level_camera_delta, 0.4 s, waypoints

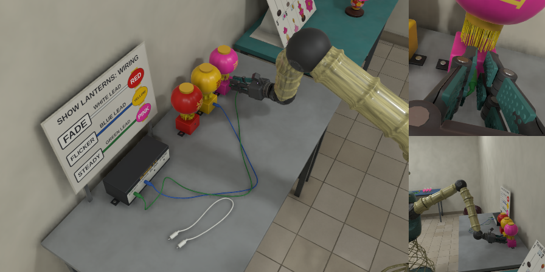R 140 1082 1256, -76 29 58, 61 0 79, 12. Base. Camera 1142, 1 75 66, 100 -1 0

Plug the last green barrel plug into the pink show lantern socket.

R499500499500500500518 B500500499
